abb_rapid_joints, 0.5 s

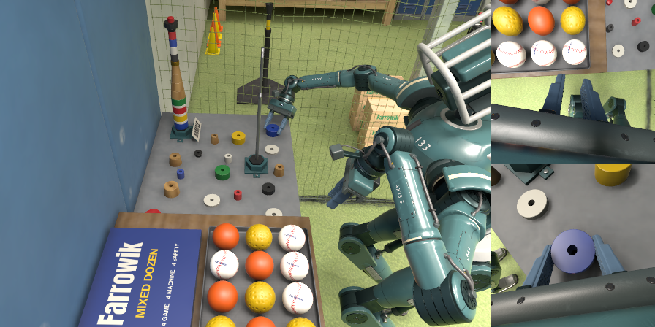R joints 60 62 -78 51 -43 67 -94, 529 -443 21, 31 63 -71, 89 -45 -1, 55. L joints 109 69 -64 132 104 -103 58, 345 249 346, 42 -6 -91, -13 -99 0, 24. Torso joints 251. Base. Camera 474 934 1030, 9 -75 -66, -99 -14 2
T_ROB_R: MoveAbsJ [60.5,62.0,-77.9,50.6,-43.3,67.0,-94.2], vmax, fine, tool0;
T_ROB_R: g_MoveTo 54.7;
T_ROB_L: MoveAbsJ [109.0,68.9,-64.3,132.4,104.0,-103.5,58.4], vmax, fine, tool0;
T_ROB_L: g_MoveTo 24.5;
Set_torso [250.8];
Set_base [0.0,0.0,0.0];

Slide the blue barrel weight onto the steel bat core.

T_ROB_R: MoveAbsJ [68.2,68.0,-76.9,60.6,-48.0,69.7,-83.2], vmax, fine, tool0;
T_ROB_R: g_MoveTo 41.0;
T_ROB_L: MoveAbsJ [109.0,68.9,-64.3,132.5,104.0,-103.5,58.4], vmax, fine, tool0;
Set_base [-0.1,-0.1,0.0];
